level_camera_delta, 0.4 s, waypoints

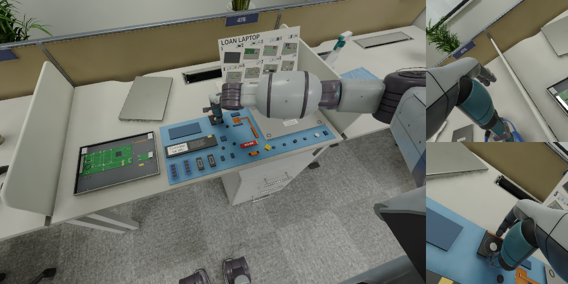R 15 643 554, 0 100 0, -27 0 96, 26, tips 21 26 153, 22 90 155, 9 54 93. L -706 410 271, 0 100 0, 29 0 -96, 119, tips 21 13 152, 30 -130 154, 6 -130 154. Base. Head -17 58. Camera 1431, 0 85 53, 100 0 0

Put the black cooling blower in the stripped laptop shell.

R500500500500500500493t501506500i501494500m500500499 L500500500 B500500500
